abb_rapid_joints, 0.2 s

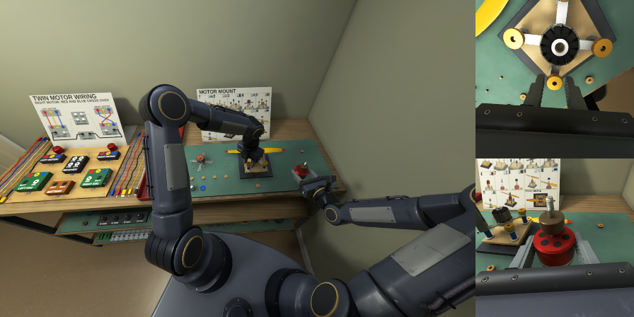R joints 19 42 11 130 -42 -53 -18, 504 -100 132, 78 57 -26, 59 -81 0, 57. L joints 2 41 19 96 -39 56 19, 490 132 101, 0 0 -100, -34 -94 0, 32. Torso joints 569. Base. Head 20 52. Camera 44 26 716, 58 21 -79, 35 -94 0
T_ROB_R: MoveAbsJ [19.4,42.2,10.7,129.7,-41.8,-52.9,-17.6], vmax, fine, tool0;
T_ROB_R: g_MoveTo 57.3;
T_ROB_L: MoveAbsJ [1.9,41.2,18.9,95.6,-39.2,56.4,18.5], vmax, fine, tool0;
T_ROB_L: g_MoveTo 31.5;
Set_torso [568.5];
Set_base [0.0,0.0,0.0];
Set_head [20.2,51.7];

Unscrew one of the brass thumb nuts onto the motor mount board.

T_ROB_R: MoveAbsJ [19.4,42.4,10.7,129.7,-41.9,-53.1,-17.7], vmax, fine, tool0;
T_ROB_R: g_MoveTo 47.4;
T_ROB_L: MoveAbsJ [6.2,42.5,25.0,95.7,-43.6,58.5,-8.1], vmax, fine, tool0;
Set_torso [569.5];
Set_head [20.1,51.6];
